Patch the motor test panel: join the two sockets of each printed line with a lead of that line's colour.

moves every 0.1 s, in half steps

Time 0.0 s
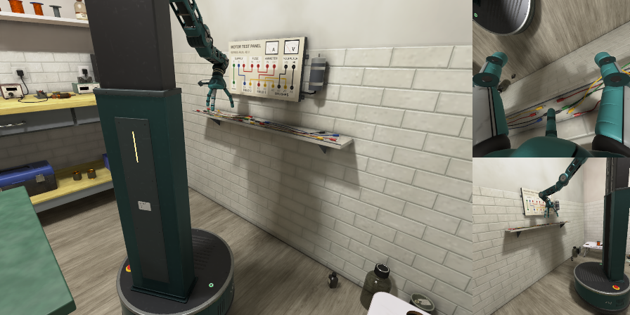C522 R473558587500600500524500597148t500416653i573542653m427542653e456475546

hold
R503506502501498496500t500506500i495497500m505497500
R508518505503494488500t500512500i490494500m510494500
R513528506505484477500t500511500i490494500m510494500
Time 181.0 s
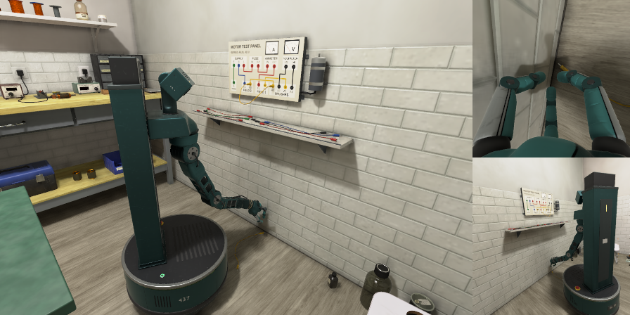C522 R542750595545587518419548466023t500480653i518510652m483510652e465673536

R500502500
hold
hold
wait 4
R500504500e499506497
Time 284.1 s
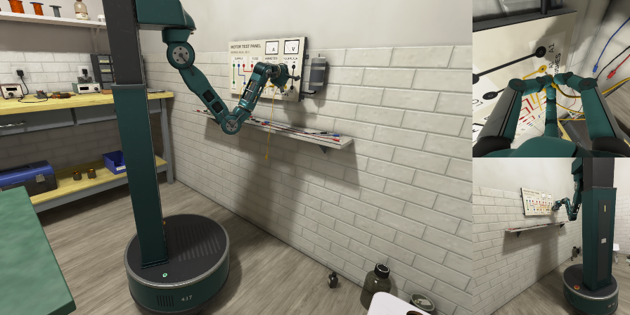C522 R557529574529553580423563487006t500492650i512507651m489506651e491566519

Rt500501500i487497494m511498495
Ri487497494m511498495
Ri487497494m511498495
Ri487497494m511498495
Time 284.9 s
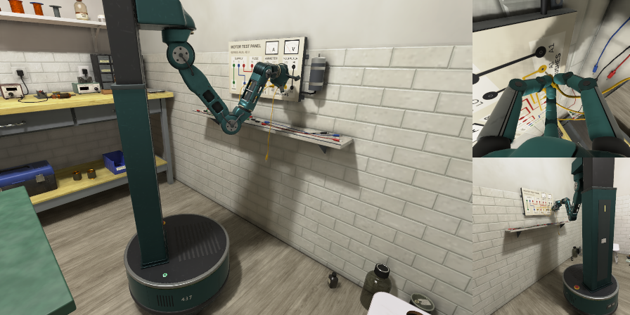C522 R557529574529553580423563487006t500492651i512507651m489506651e491566519

R503500502502502497500i487497493m512498494
R507498507505504496500i488498494m511499495
R507498507504504498500i488498494m511499495
R506500506i488497494m511499495
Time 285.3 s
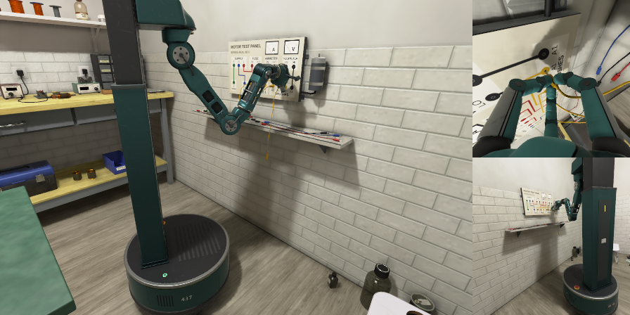C522 R558529575532551580424564490006t500492651i512507651m489506651e490566519

R506502506i487497494m512499495
R505502508i487497494m512499495
Ri488497494m511499495
Ri487497494m512499495
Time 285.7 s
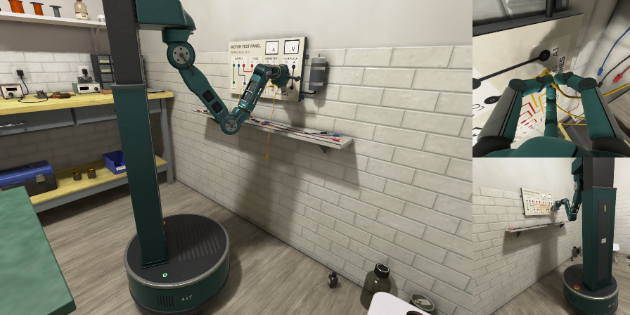C522 R559529577532551580424564490006t500492651i512507651m489506651e490566520

Ri487497493m512499494
Ri487497494m512499494
Ri487497494m512499495
Ri488498494m511499495
Ri488498494m511499495
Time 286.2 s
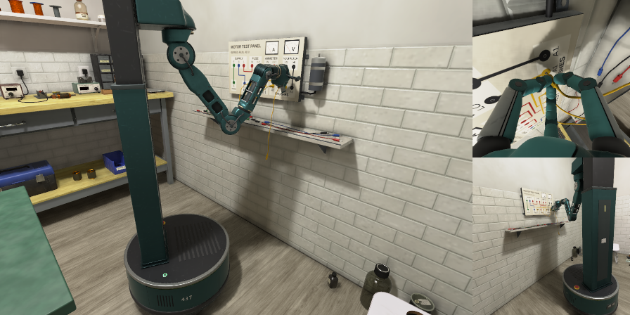C522 R559529576532551580424564490006t500492651i512507651m489506651e490566520

R502500501501500498500i487497494m512499495
R506500506502502497500i487497494m512499495
R510502511505506496500i487498494m512499495
R507504512505504496500i488498494m511499495
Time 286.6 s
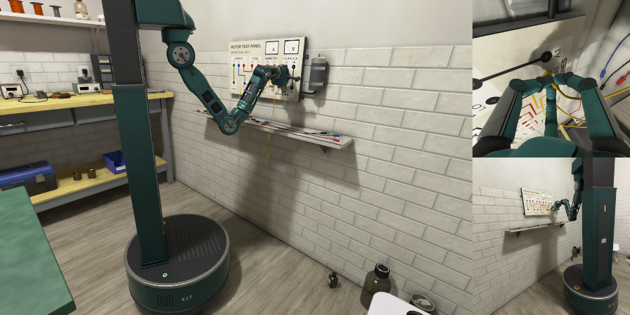C522 R559529577534549580425566492006t500493650i512507651m489506651e489567520

R506504509i487498494m511499495
Ri487498494m512499495
Ri488498494m511499495
Ri488498494m511499495
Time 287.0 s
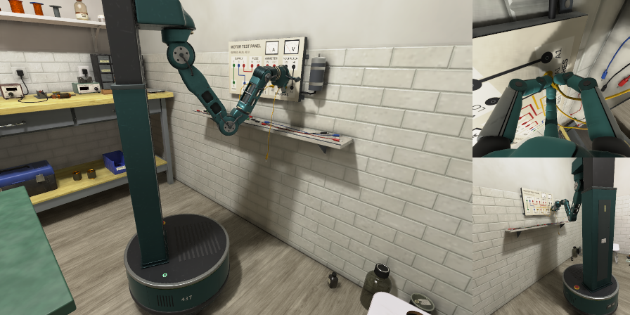C522 R560530578535547581426567493006t500493650i512507651m489506651e488567521

Ri490498495m509499496
R502500501i495499499m504500499
R500500500t500499500i500500501m499500500
R500500500i501500500
R501498498t500498500i501501499m499501500
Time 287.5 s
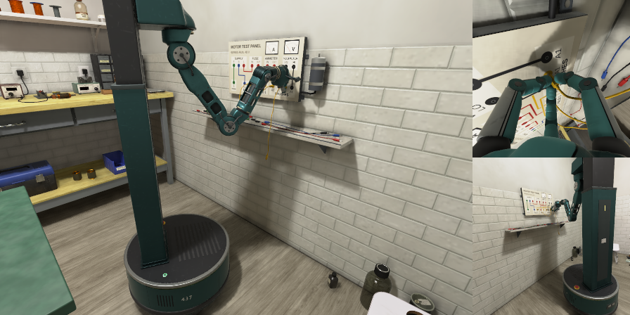C522 R560530578535547581426567493009t500492650i514508652m487507651e488567520

R502496497t500497500i502501499m498501500
R501494496t500497500
R494498491497496501500
R487504487497494501500t500496501
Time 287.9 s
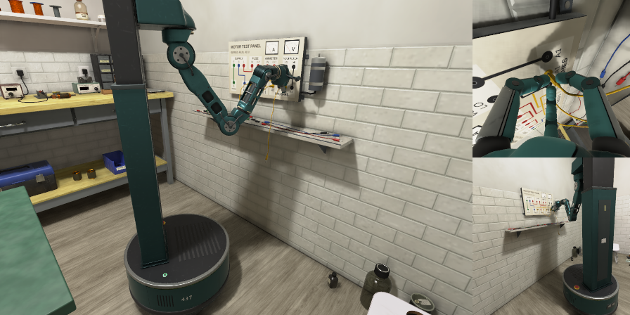C522 R559529576534548581426566491013t500489650i515509651m486508651e489567520

R487508491499494502500t500495501i500500501
R491510499499494502500t500495501m499500500
R496508502t500497501i500500501m499501501
Rt500498501
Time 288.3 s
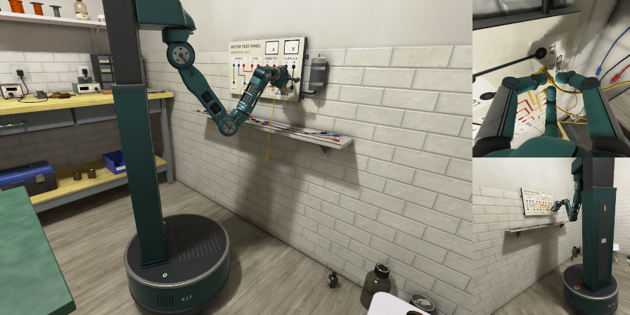C522 R557531576531549582426566489018t500483652i515509652m485509652e488567519

hold
Rt500501500i499500500m501500500
Rt500505500i496498500m504498500
hold
Rt500504500i496498500m504498500
Rt500505500i496498500m504498500
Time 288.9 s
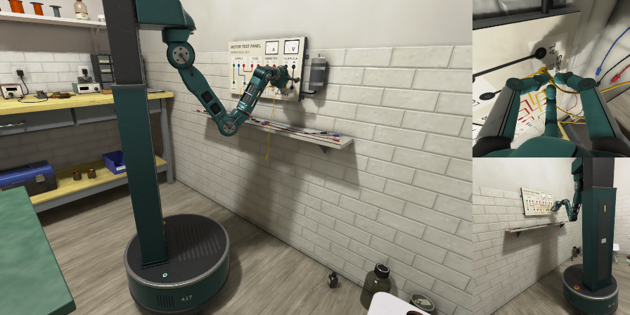C522 R557531576531549581426566489010t500487652i512507652m488507652e488568519

Rt500505500i496498500m504498500
Rt500499500i496498500m504497500
Rt500504498i496498498m504497498
Rt500508496i491495495m509495495
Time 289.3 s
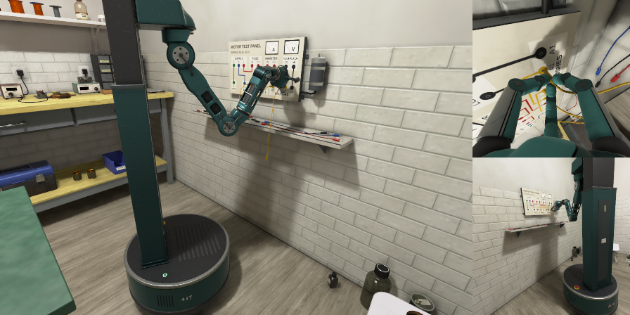C522 R557531576531549582426566489006t500488653i510506653m490506653e488568519

R502500504t500509496i491495494m510494494
R506498506t500508496i490494494m510494494
R509498508t500505498i493496496m507496496
R513500513
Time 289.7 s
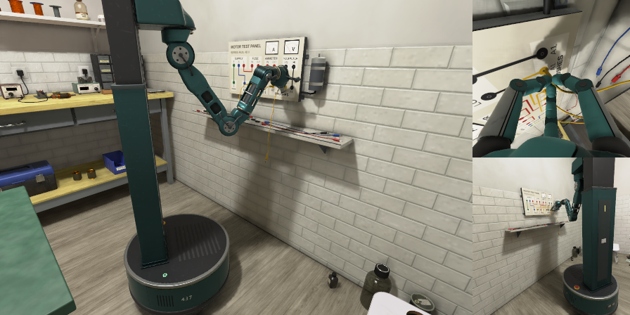C522 R558530576531549582425566489003t500492652i509505652m491505653e489567519

R515502517
R517504521
R516504523
hold
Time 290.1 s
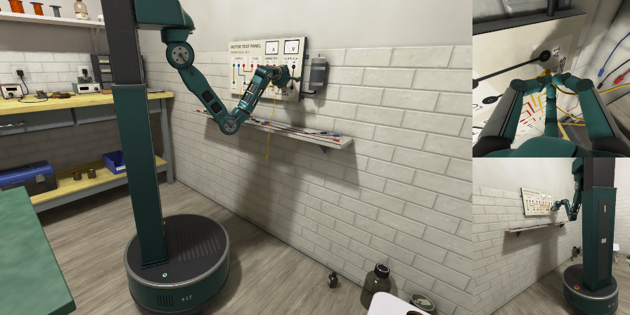C522 R559530577531549582425566489003t500492652i509505652m490506652e490566520

hold
R506504509
R503502502
R502502501t500501499i496498498m504497497
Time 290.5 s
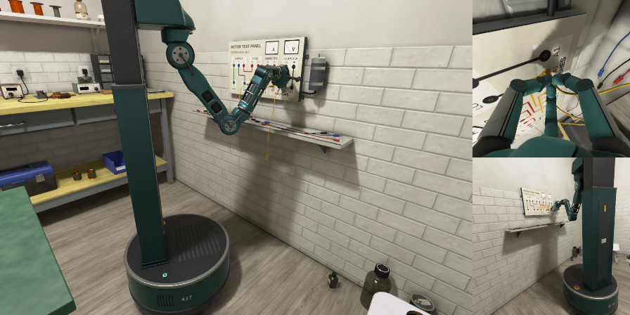C522 R559530577531549581425566489003t500492652i509505652m490506652e490566520

R502500501t500494500i502501500m498501499
R502500501t500490501i507504501m494503500
R502498501t500490501i507504501m494504501
R501498498m495503501
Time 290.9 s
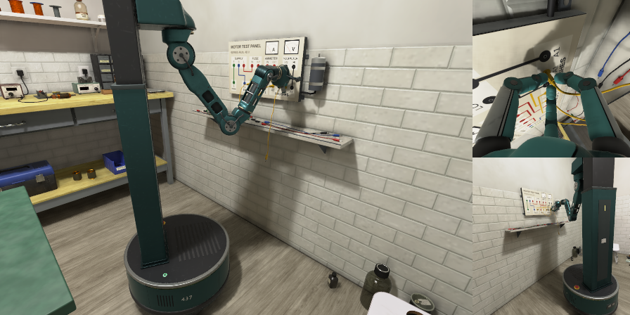C522 R559530577531549581425566489016t500483652i514508653m486508652e490566520

R501496496t500498500
R498492492m499500500
R496490488
R494492484
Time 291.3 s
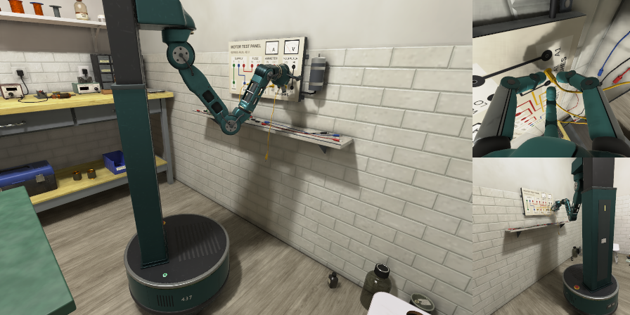C522 R559528575531549581426566489021t500481653i517510653m483510653e491566519

R491492480502502504500t500498500i502501500m498501500
R486494462506506513500t500497500i503502500m497502500
R479500444514512523500
R469512430523520539500
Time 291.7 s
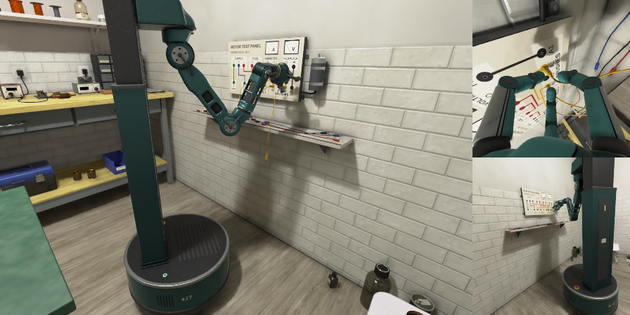C522 R557527569530548582421561493026t500479653i518511653m482511653e490567515

R463528428529526550500
R462546442534528558500
R464562457536532562500
R465574470534534565500
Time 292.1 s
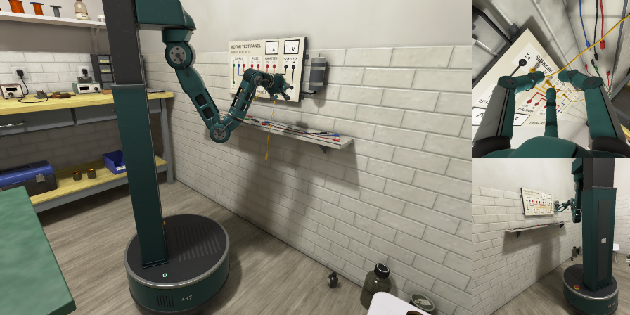C522 R548536555531539587405520524028t500478653i520511653m480511653e479573509

R465580477532536564500
R467580481532538561500
R469578482530540560500
R471578486530542560500
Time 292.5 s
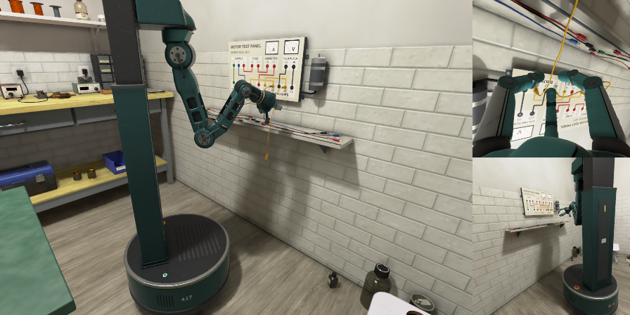C522 R542551551537534586415475546028t500478653i520511653m480511653e462579509

R475580491529546557500
R478584497528548556500
R482586502527548558500
R484590506525550557500
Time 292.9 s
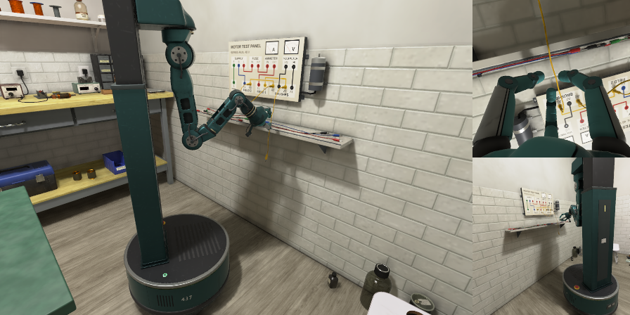C522 R537569549551535579454434559028t500478653i520511653m480511653e449581510

R486594510522552555500
R489594517520556554500
R491592521519558551500
R492590523516558549500
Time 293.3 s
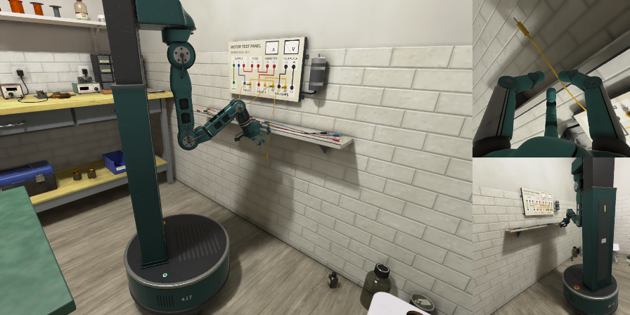C522 R534589551563546563508416554028t500478653i520511653m480511653e444581509

R492586523513554546500
R493570522509546537500
R494552517504536527500
R495528508502520516500
